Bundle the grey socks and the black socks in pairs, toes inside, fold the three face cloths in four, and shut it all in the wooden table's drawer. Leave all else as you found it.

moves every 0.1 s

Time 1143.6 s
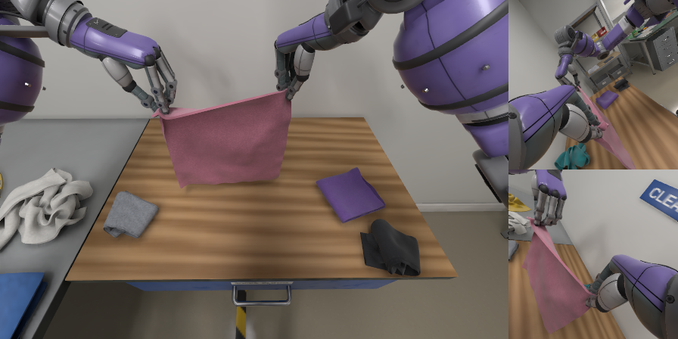C549 R521553343494600507436491576000t515540625i521552626m503547626r488547621e593550292 L463553332521598501402521497000t517463625i521449626m504452623r488453620e408556281 E500550

hold
R500500499 L500500499
R499500497 L498500496
R497500493499500499500 L496500493
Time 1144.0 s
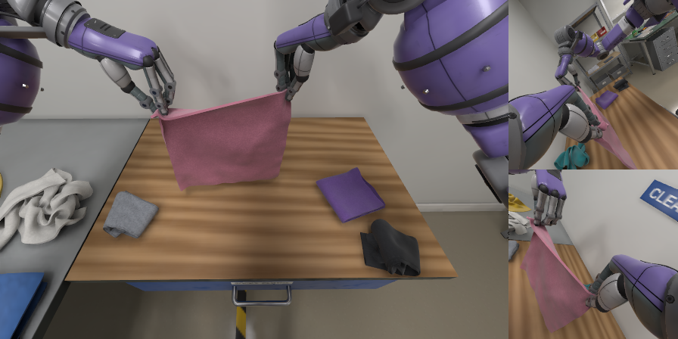C549 R520553342494600507436491576000t515540625i521552626m503547626r488547621e593550292 L463553330521598501402521497000t517463625i521449626m504452623r488453620e407556281 E500550

R494500489499499499500 L495500489
R492500486499499499500 L494500485
R492501483499499499500 L493500483
R493501480498499499500 L493501481e486501484
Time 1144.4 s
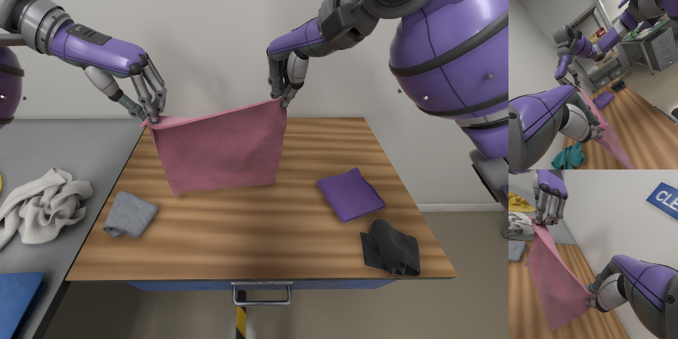C549 R517553336496600505435493576000t515540625i521552626m503547626r488547621e592550292 L460553324521598501402521497000t517463625i521449626m504452623r488453620e404558276 E500550

R494501480498499499500 L494501480
R494501480498499498500 L495501480
R495502481 L496502481
R496501481498499499500 L497502481
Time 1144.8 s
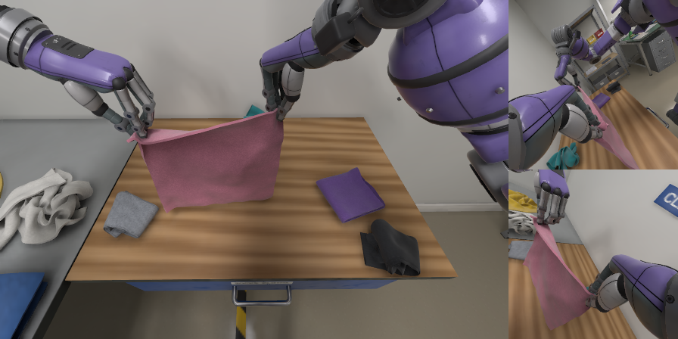C549 R515554327498600503434496575000t515540625i521552626m503547626r488547621e592550292 L458554315521598501402521497000t517463625i521449626m504452623r488453620e398558269 E500550

R497501481498499499500 L498502481
R497502481498499499500 L498501481
R497503481498499498500 L498502480
R498502481 L499503480
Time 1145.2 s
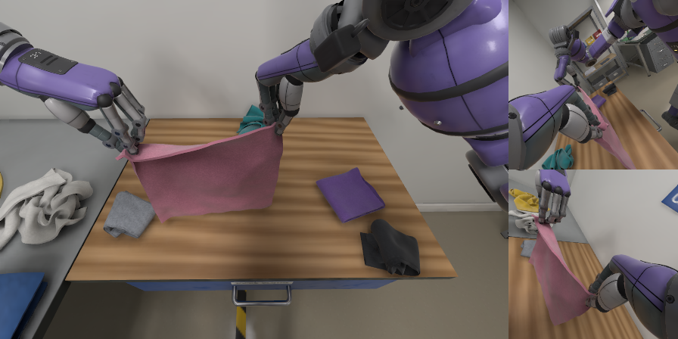C549 R514555318500600501433499574000t515540625i521552626m503547625r488547621e591550292 L457555307521598501402521497000t517463625i521449626m504452623r488453620e394559262 E500550

R500502479498499499500 L500503479
R503504478498498498500 L503503478
R505505478498498498500e508497496 L505504477
R505506479e513493494 L505506478
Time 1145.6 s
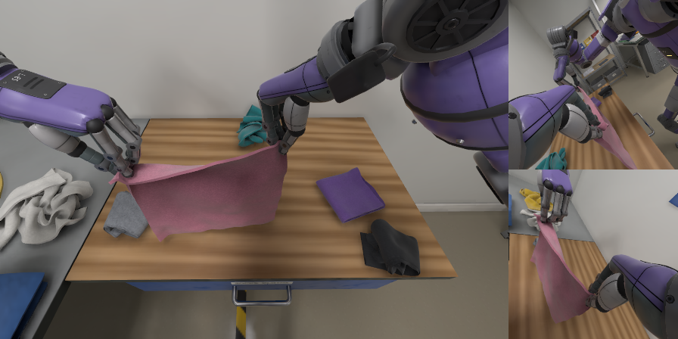C549 R515557309502600498432502573000t515540625i521552626m503547625r488547621e593550291 L459557297520598501402521497000t517463625i521449626m504452623r488453620e390559255 E500550

R504506483498499499500e512491495 L504507483
R504508487498498498500e508496496 L504509488
R503514492e506504494 L502514493
R501519497 L501518496
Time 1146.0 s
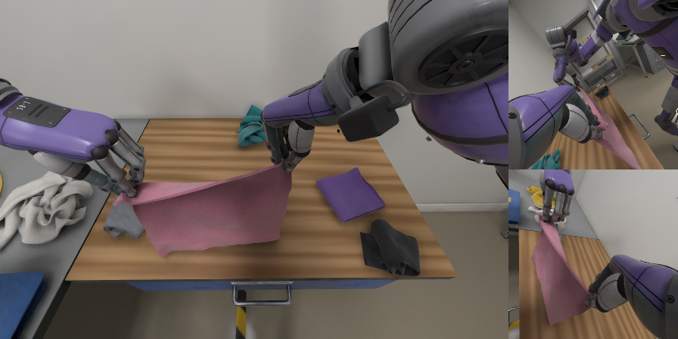C549 R517562304504600497431505572000t515540625i521552626m503547625r488547621e597549289 L460562292521598501402521497000t517463625i521449626m504452623r488453620e389561249 E500550

R500519500500501501500 L500519499
R500517502500502501500 L500517502
R498514506501503501500 L499514507
R497512511501503501500 L497512512
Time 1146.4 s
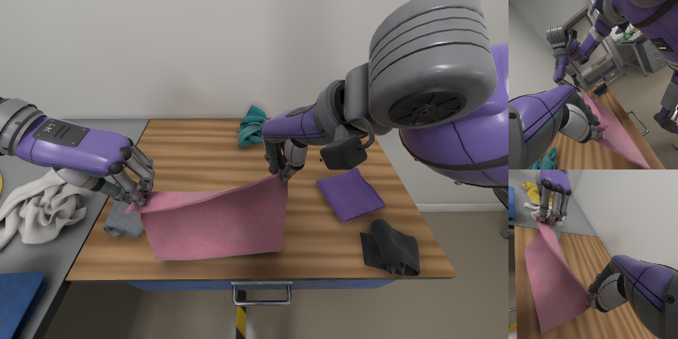C549 R516569306502600497433503574000t515540625i521552626m503547625r488547621e599554286 L460569294521598501402521497000t517463625i521449626m504452623r488453620e389565246 E500550

R497512517501504501500 L496511517
R496511520502504501500 L496510520
R496510521502504501500 L496510521
R496509521501504501500 L495510521
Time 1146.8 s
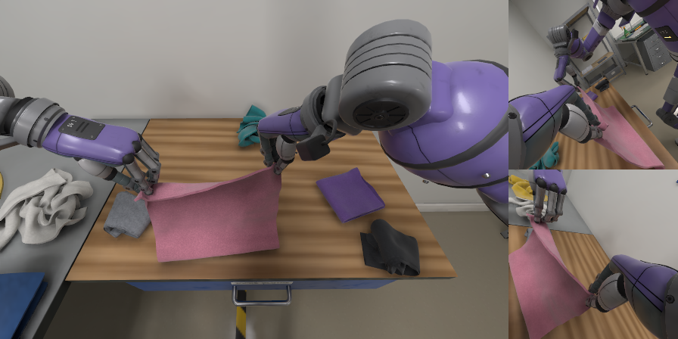C549 R514573314501600499438501578000t515540625i521552626m503547626r488547621e597557286 L458573303521598500402521497000t517463625i521449626m504452623r488453620e392567249 E500550

R496510520501503501500 L496510520
R496510519502503501500e494510500 L496510519
R496510517502503501500e494511500 L496510518
R497510517502503501500 L496510517
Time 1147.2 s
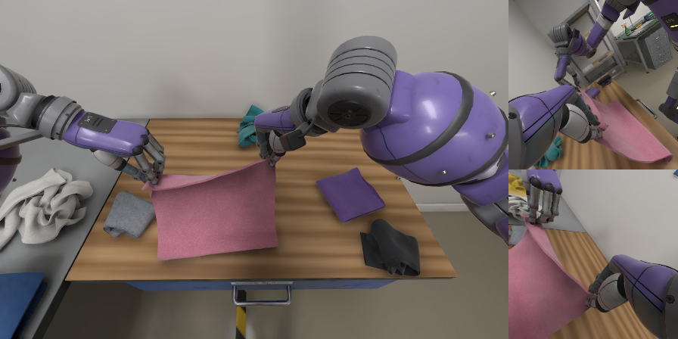C549 R513578322499600501441499581000t515540625i521552626m503547626r488547621e595560286 L456578311521598500402521497000t517463625i521449626m504452623r488453620e395569254 E500550

R497510517 L497510516
R497510517501502501500 L497510517
R496511517501503501500 L496511517
R496511517502503501500 L496511517
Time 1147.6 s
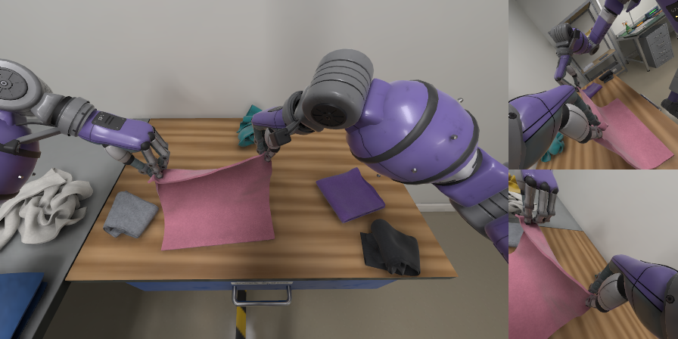C549 R511582330498600502444497583000t515540625i521552626m503547626r488547621e592563287 L454582318521598500402521497000t517463625i521449626m504452623r488453620e398570258 E500550

R497510517502502501500 L496510517
R497510517502502501500 L497510518
R497510517501503501500 L497510518
R497510517501503501500 L497510517
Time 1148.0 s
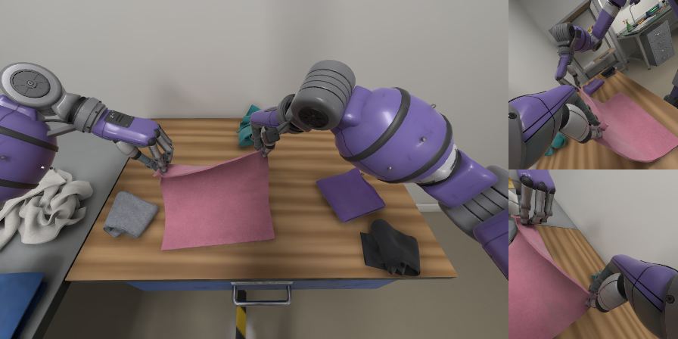C549 R510587338497600504447495585000t515540625i521552626m503547626r488547621e590565287 L453587326521598500402521497000t517463625i521449626m504452623r488453620e401571263 E500550

R496510517502503501500 L496510517
R496510517502503501500 L496510517
R496510517501503501500 L496510518
R496510516501503500500 L497510517
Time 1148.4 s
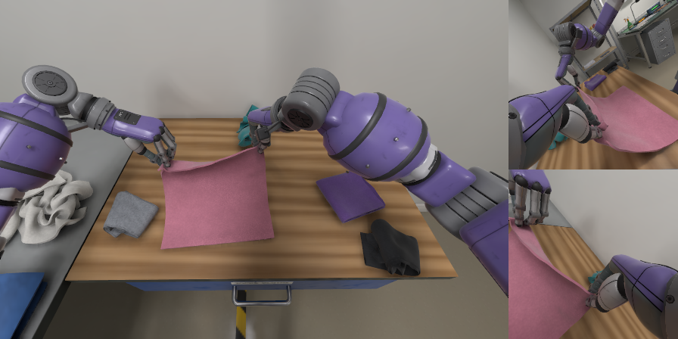C549 R508591345496600506451493587000t515540625i521552626m503547626r488547621e586567288 L451591333521598500402521497000t517463625i522449626m504452623r488453620e405571268 E500550

R497509516501503500500 L496509516
R497508514502503501500 L497507514
R498506511 L498505511
R499504507501501500500 L499504508
